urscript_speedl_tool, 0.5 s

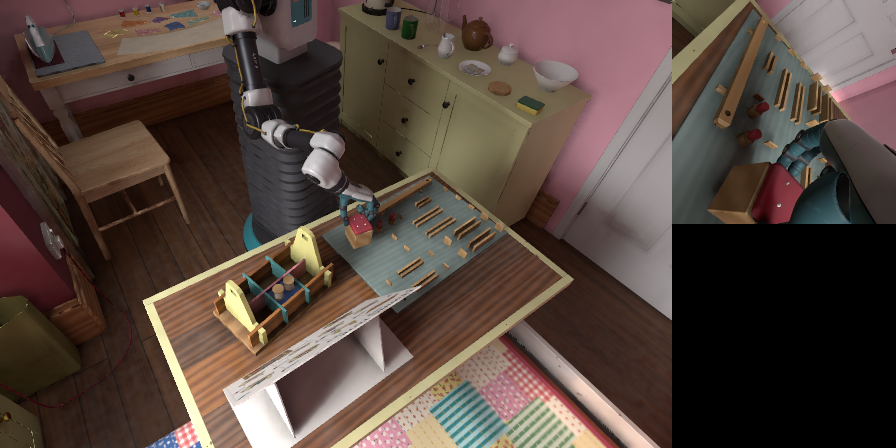R 87 847 794, 11 97 -24, 91 0 42, 53, tips 17 11 125, 21 78 125, 5 78 125, -10 40 66, -22 39 60. Base. Camera 966, 2 74 67, 100 -3 0

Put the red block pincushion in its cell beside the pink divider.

speedl(in_tool([-0.002, 0.000, -0.004, 0.00, 0.00, 0.00]), a=5)
rq_move(155)
set_thumb([0.000, 0.000, 0.000])
set_index([0.002, -0.015, -0.002])
set_middle([-0.002, -0.006, -0.003])
set_ring([0.000, 0.000, 0.000])
set_little([0.000, 0.000, 0.000])
set_base([0.000, 0.000, 0.000])
